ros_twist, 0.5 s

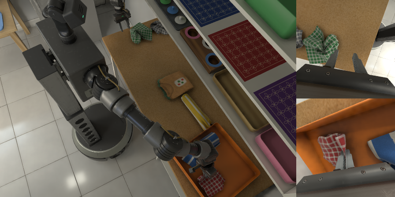R 323 -832 868, 0 -36 -93, 0 93 -36, 4. L 475 247 992, 3 -28 -96, -100 8 -5, 45. Base. Camera -63 -752 2175, 27 35 -90, 82 -57 2

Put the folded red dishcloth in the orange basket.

right_twist: {linear: {x: 0.017, y: 0.069, z: 0.002}, angular: {x: 0.18, y: -0.01, z: 0.00}}
right_gripper: {position: 0.005}
left_twist: {linear: {x: 0.000, y: 0.000, z: 0.000}, angular: {x: 0.00, y: 0.00, z: 0.00}}
left_gripper: {position: 0.045}
cmd_vel: {linear: {x: 0.000, y: 0.000}, angular: {z: 0.000}}
